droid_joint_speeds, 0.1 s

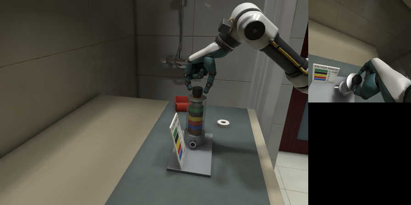R joints 34 4 94 -13 -93 34, 576 -295 204, 8 11 -99, 80 -60 0, 22, tips 15 21 124, 15 72 125, 7 44 69, -10 41 61, -22 41 55. Torso joints 448. Base. Camera 718 346 410, -2 -93 -37, -100 2 -1

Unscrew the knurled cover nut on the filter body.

[0.43, -0.36, -0.94, -1.28, -0.47, 1.82, 0.77, 0.000, 0.000, 0.000, 0.000, 0.000, 0.000, 0.000, 0.000, 0.000, 0.000, -0.004, 0.013, 0.000, 0.000, 0.000, 0.000, 0.000, 0.000, 0.00]
